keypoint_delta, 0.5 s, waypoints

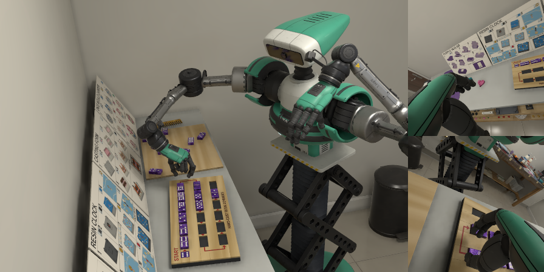R -148 925 1479, 4 100 0, 98 -3 -18, 36, tips 15 21 124, 24 72 126, 7 73 126, -10 40 66, -22 40 59. L 235 573 1092, -3 100 -1, 83 3 55, 96, tips 15 12 123, 21 -106 124, 4 -106 125, -13 -107 122, -28 -104 102. Base. Camera 992, -3 46 89, 100 7 0

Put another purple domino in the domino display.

R428500677502501517499500481t500500500i500500500m500500500r500500499l501499501 L500500500 B500500500
